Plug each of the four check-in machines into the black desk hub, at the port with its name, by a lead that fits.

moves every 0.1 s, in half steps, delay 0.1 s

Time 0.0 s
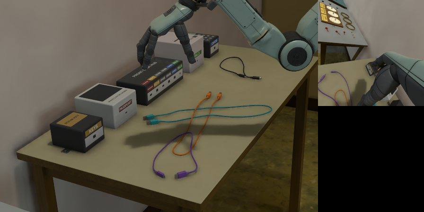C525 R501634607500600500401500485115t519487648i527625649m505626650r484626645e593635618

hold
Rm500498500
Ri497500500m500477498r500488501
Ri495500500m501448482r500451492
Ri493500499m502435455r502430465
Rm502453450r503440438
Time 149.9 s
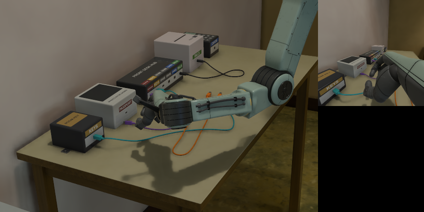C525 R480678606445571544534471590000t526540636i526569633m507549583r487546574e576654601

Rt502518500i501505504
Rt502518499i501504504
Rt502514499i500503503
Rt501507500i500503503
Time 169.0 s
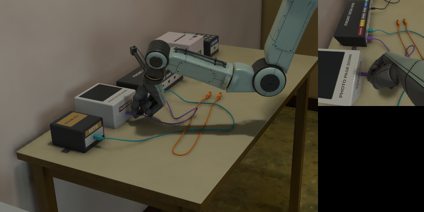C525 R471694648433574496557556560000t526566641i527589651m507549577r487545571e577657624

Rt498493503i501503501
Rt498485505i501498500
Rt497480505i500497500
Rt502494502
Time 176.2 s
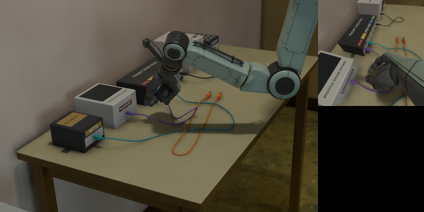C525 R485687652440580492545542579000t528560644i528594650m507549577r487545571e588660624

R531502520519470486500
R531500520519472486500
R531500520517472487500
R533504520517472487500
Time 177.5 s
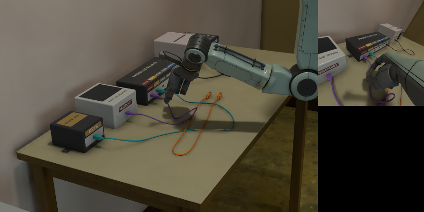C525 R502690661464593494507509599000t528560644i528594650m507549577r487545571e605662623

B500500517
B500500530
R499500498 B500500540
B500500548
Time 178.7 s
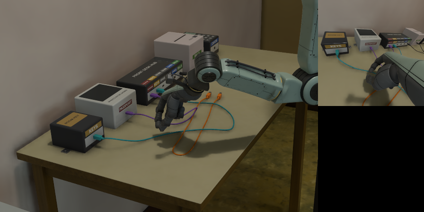C525 R497690609469593481468509594000t528560644i528594650m507549577r487545571e607662614

B500500519
R501500502 B499500508
B494500501
B484500499
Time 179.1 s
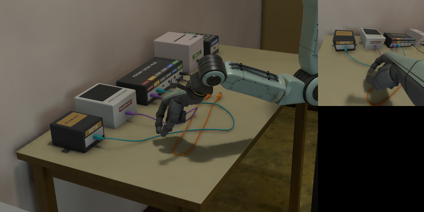C525 R498690603470593479463509593000t528560644i528594650m507549577r487545571e608662613

B473500499
B463500498
B454500498
B448500498
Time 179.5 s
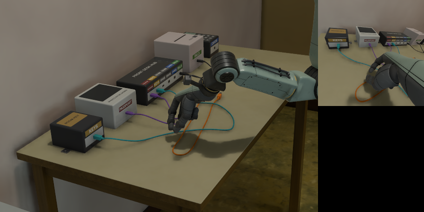C525 R510690609470593479463509593000t528560644i528594650m507549577r487545571e618662618

B445500499
B444500499
B446500500
B450500500
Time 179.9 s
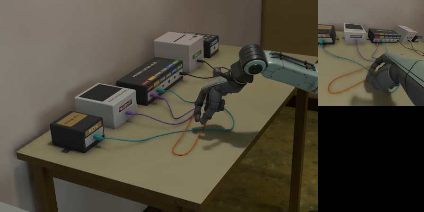C525 R534689622470593479463509593000t528560644i528594650m507549577r487545571e644662633

R498500501 B456500500
B464500500
B474500500
B485500500
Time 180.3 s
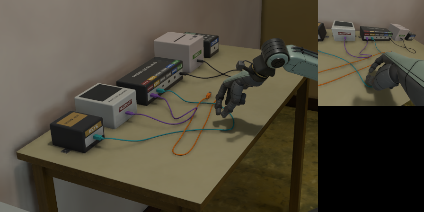C525 R549689630470593479463509593000t528560644i528594650m507549577r487545571e659662640

hold
hold
hold
hold
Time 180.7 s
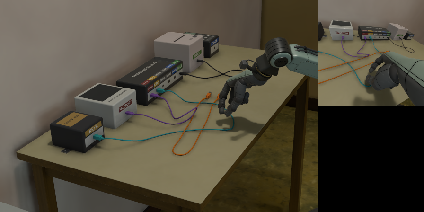C525 R549690631470593479464509593000t528560644i528594650m507549577r487545571e660662641

hold
hold
hold
hold
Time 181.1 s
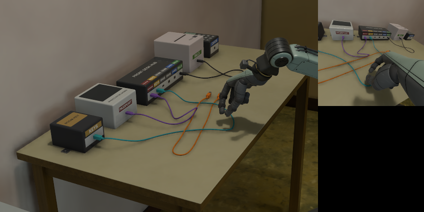C525 R550689631470593479463509593000t528560644i528594650m507549577r487545571e660662641

hold
hold
R496500522511492495500
R489502543522482489500
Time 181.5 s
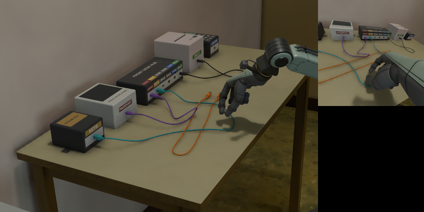C525 R550690633472594481461507592000t528560644i528594650m507549577r487545571e659662641

R490504551526478488500
R494502552526478488500
R497500553526478488500
R497500553528478490500
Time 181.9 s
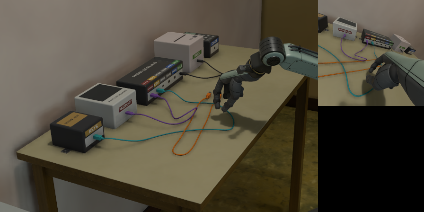C525 R548690645484599496446494584000t528560644i528594650m507549577r487545571e658662641

R494502552528478488500
R490502551527480486500
R485500548527482486500
R480500547525482485500
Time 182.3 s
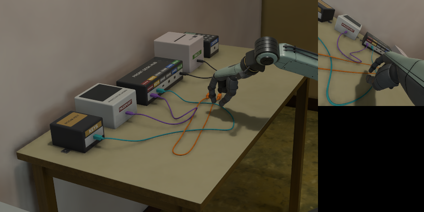C525 R547691656493599512433486573000t528560644i528594650m507549577r487545571e658662641

R478498546524482483500
R480498545526482482500
R482498547527480484500
R489498547525480485500
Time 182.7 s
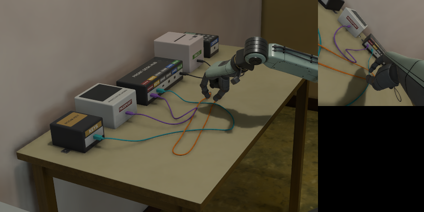C525 R543690669504594533420483557000t528560644i528594650m507549577r487545571e651661641

R497496549525478486500
R506496548526476490500
R513498546527476492500
R519498544525476493500
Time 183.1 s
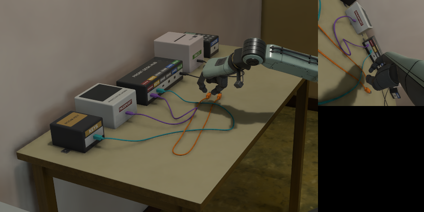C525 R543689679505587550411482541000t528560644i528594650m507549577r487545571e652661642

R525496543525476493500
R528498540527478494500
R531506535527478494500
R531514528526478495500
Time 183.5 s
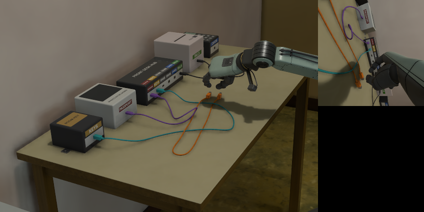C525 R550689690499573568403482518000t528560644i528594650m507549577r487545571e665662641

R524522518518486497500
R512526507508494500500
R502518501
R500508500500498500500
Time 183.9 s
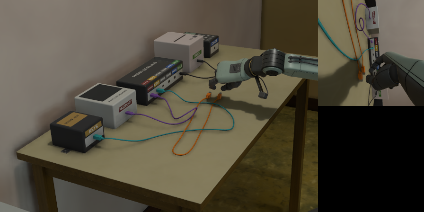C525 R553693692495567574402482510000t528560644i528594650m507549577r487545571e671661641

hold
hold
R502512499500502500500
R500524500
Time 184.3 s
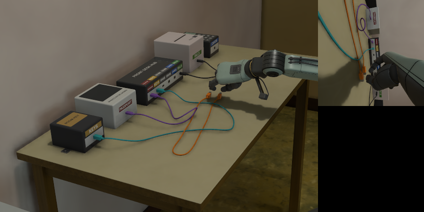C525 R553694692495567574402482510000t528560644i528594650m507549577r487545571e672661641

R500524500
R500520500
R500516500
R500512500
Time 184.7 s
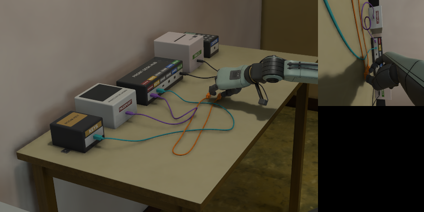C525 R553699692495567574402482510000t528560644i528594650m507549577r487545571e672661641

R500508500
hold
hold
Rt501502499i500491500
Ri500490501
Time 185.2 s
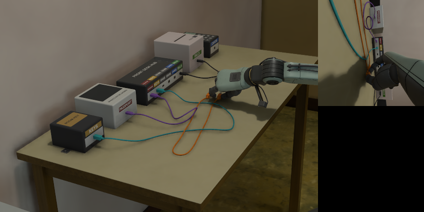C525 R553700692495567574402482510000t528560644i528594650m507549577r487545571e672661641

Rt500502499i499490500
Ri500490500
Rt500503499i500489499
Rt500506498i500489499
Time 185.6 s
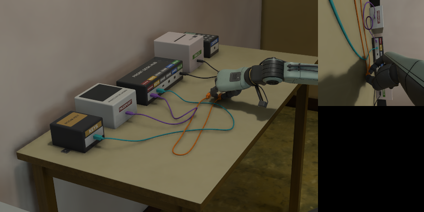C525 R553700692495567574402482510000t528560644i527586651m507549577r487545571e672661641

Rt500508496
Rt500511495
Rt500513493
hold
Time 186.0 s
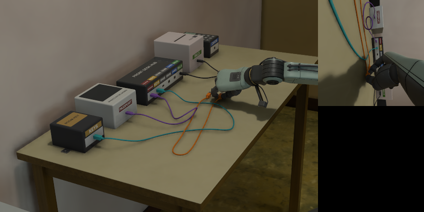C525 R553700692495567574402482510000t527560644i527585651m507549577r487545571e672661641

hold
R492478502499502498500
R481454506501504496500
R453452511500510492500
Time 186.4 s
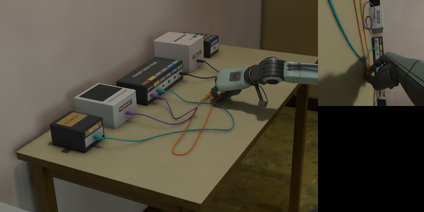C525 R552698693496567574402482510000t526562643i528586652m507549577r487545571e671661641

R436462516499512488500
R460476514500506492500
R502490508503500497500
R534506503504494501500
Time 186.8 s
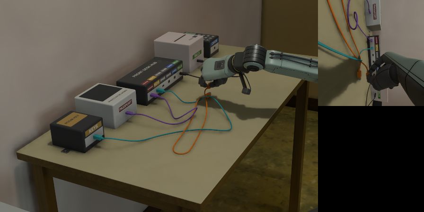C525 R543690696505567574402489516000t526562642i528586652m507549577r487545571e657662642

R546516499503490503500
R539520499501492504500
R527516499501496502500
R512510499
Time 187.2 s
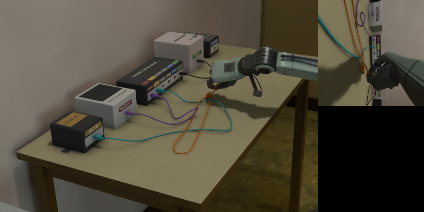C525 R551692696500566575401487511000t526562642i528586652m507549577r487545571e666662641

R504504499
R502502499500500500500
hold
R500500500
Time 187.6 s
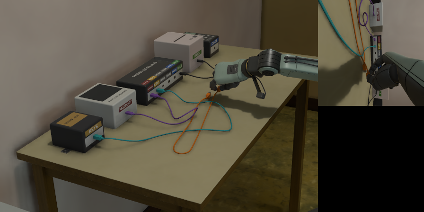C525 R552694695499566575401487510000t526562642i528586652m507549577r487545571e669662641

R499500498
B500500498
R499498498 B500500497
R497500497500498500500 B499500495
R496500495 B499500494
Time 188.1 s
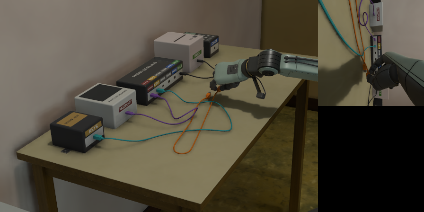C525 R553694696499566575401487511000t526562642i528586652m507549577r487545571e669662641

R498500492500498500500 B500500493
R497500488 B500500492
R494500487500498500500 B499500491
R494500485500496500500 B499500490
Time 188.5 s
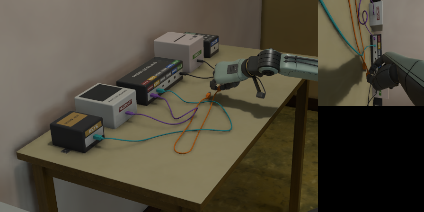C525 R553694697500566575401487511000t526562642i528586652m507549577r487545571e669662641

R493500483500496500500 B499500488
R493500481500496500500 B499500487
R492500479500496500500 B498500487
R491500478500494500500 B498500486
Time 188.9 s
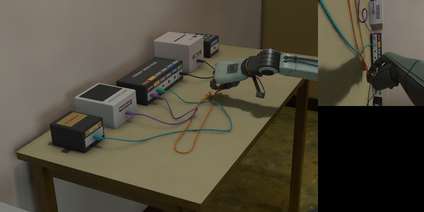C525 R553694698501566576402487512000t526562642i528586652m507549577r487545571e669662642

R491500476498494501500 B499500484
R490500474498494501500 B499500483
R487500470500494500500 B498500483
R487500470500494500500 B498500482
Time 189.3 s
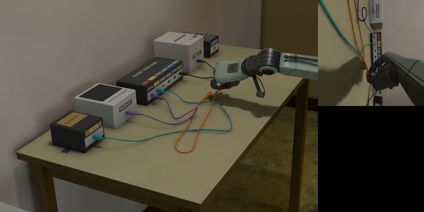C525 R554694699501566575402487512000t526562642i528586652m507549577r487545571e669662643

R487498468500492500500 B498500481
R486500467500492500500 B498500480
R486500465500492500500 B498500480
R486500465498492501500 B498500479
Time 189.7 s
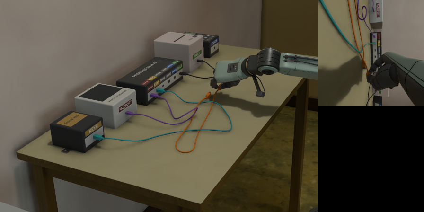C525 R554694699501566576402487513000t526562642i528586652m507549577r487545571e669662645

R485500463498492501500 B498500479
R487500462500492500500 B498500478
R484500461500492500500 B498500477
R484500459500492500500 B498500477
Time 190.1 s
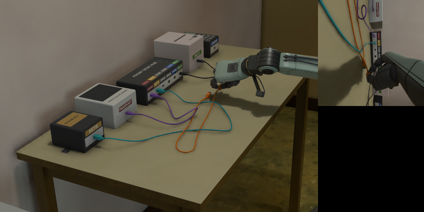C525 R554694700501566575402487513000t526562642i528586652m507549577r487545571e669662647

R484500459500490500500 B498500477
R483500457498490501500 B498500476
R483500457498490501500 B498500476
R481500457500490500500 B498500476
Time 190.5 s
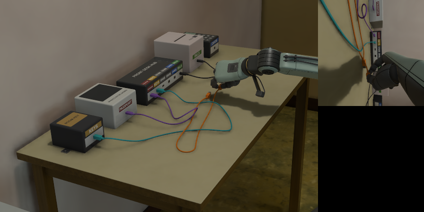C525 R554694700501566575402487513000t526562642i528586652m507549577r487545571e669662649

R481500457500490500500 B498500476
R481500457500492500500 B498500476
R483500455500492500500 B497500475
R483498455498490501500 B497500475
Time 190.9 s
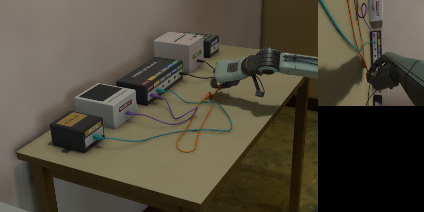C525 R554694700502565576402487514000t526562642i528586652m507549577r487545571e669662651

R483498455498490501500 B498500476
R481500456500490500500 B498500477
R481502456500490500500 B498500477
R483502457500490500500 B498500476
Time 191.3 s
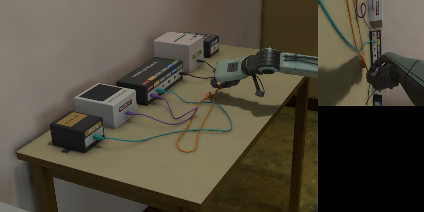C525 R554693700502566576402487514000t526562642i528586652m507549577r487545571e669662652

R483500457498490501500 B498500477
R483500457498490501500 B498500477
R483500457499490498500 B498500478
R484500459499490498500 B498500479
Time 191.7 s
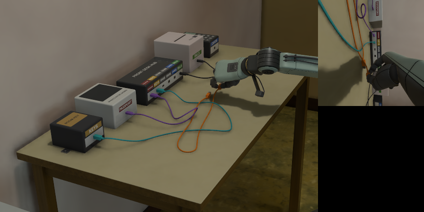C525 R554694700502566575402487514000t526562642i528586652m507549577r487545571e669662654

R484500459500492500500 B498500479
R484500461500492500500 B498500480
R485500463498492501500 B498500481
R485500463498492501500 B498500481
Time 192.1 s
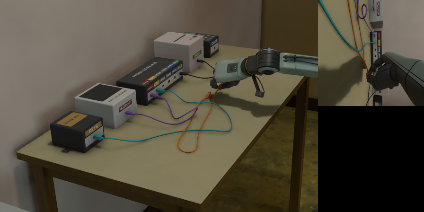C525 R554694700502565576402487513000t526562642i528586652m507549577r487545571e669662655

R486500465500492500500 B498500482
R488498466500492500500 B498500483
R488498466500492500500 B499500484
R489500468500492500500 B499500485
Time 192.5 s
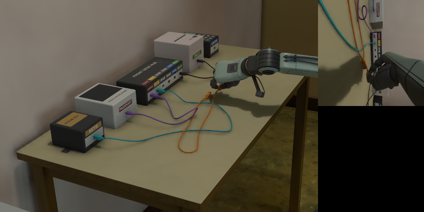C525 R554693699501566575402487513000t526562642i528586652m507549577r487545571e669662656

R487502470498494501500 B499500486
R488500472498494501500 B498500487
R490500474500494500500 B499500488
R493500475500494500500 B499500489
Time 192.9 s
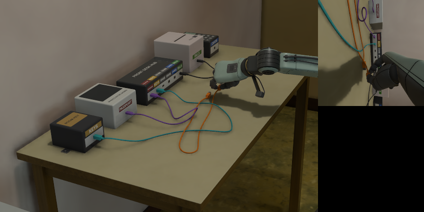C525 R553694698501566575402487512000t526562642i528586652m507549577r487545571e669662657

R492500479500494500500 B499500490
R492500479 B499500491
R494500481500496500500 B499500492
R495500483 B499500494
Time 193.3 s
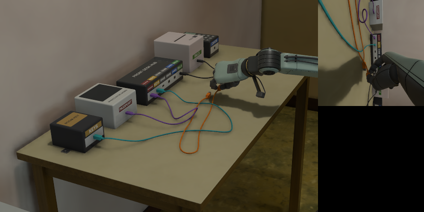C525 R553694697500566575402487512000t526562642i528586652m507549577r487545571e669662657

R496500485498496501500 B500500495
R495500489 B500500496
R496502493500498500500 B500500497
R498500492
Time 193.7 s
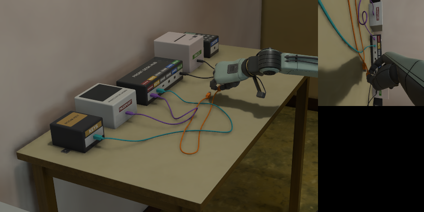C525 R553694696499566575401487511000t526562642i528586652m507549577r487545571e669662657

R498500492
R498500494500498500500
R499500496
hold
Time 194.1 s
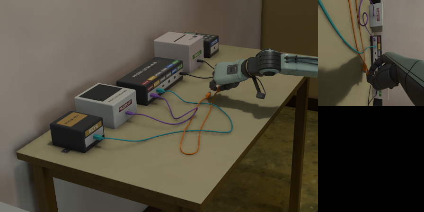C525 R552694695499566575401487510000t526562642i528586652m507549577r487545571e669662657

hold
hold
R498488523505496488500
R499476548510492478500
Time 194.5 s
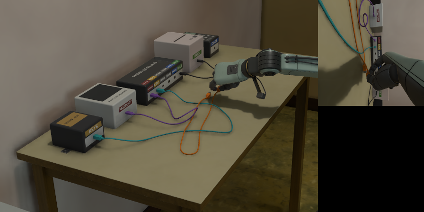C525 R552693697500565576401491508000t526562642i528586652m507549577r487545571e668662657

R499476563513490473500
R503480568514488469500
R504484570513488467500
R503488568514486469500
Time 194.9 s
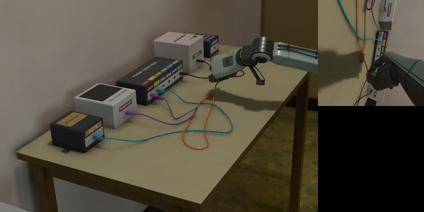C525 R553688712507556582401513499000t526562642i528586652m507549577r487545571e663662658

R505494567514484469500
R506494569513484467500
R506492569511486468500
R506492571509486468500
